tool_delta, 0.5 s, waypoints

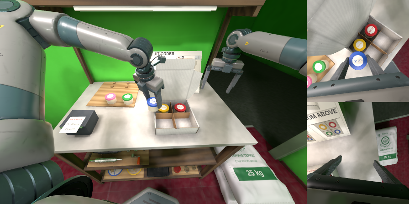R 370 348 511, 0 100 0, 95 0 -31, 128. L 2 349 391, 17 97 19, 74 1 -68, 66. Base. Camera 1295, 0 66 75, 100 0 0

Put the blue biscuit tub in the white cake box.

R500502500500500500500 L565657531499500500494 B500500500
